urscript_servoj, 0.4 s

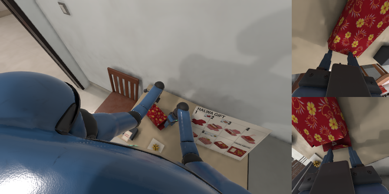R joints -21 13 79 15 -105 -25, 418 -24 35, -30 16 -94, 69 -64 -33, 50. L joints -9 24 67 -6 -107 -89, 515 171 53, -26 13 -96, -96 10 27, 50. Torso joints 733. Base. Camera 94 29 866, 49 23 -84, 42 -91 0
servoj([-0.3679, 0.2223, 1.3816, 0.2677, -1.8309, -0.4304]) # right
rq_move(119) # right
servoj([-0.1495, 0.4150, 1.1651, -0.0986, -1.8605, -1.5571]) # left
rq_move(118) # left
set_torso([0.733])
set_base([0.000, 0.000, 0.0000])

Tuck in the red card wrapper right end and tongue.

servoj([-0.4088, 0.2225, 1.4213, 0.2368, -1.8268, -0.3098]) # right
servoj([-0.1499, 0.4151, 1.1650, -0.0970, -1.8603, -1.5575]) # left
rq_move(119) # left
set_base([0.000, 0.000, -0.0003])
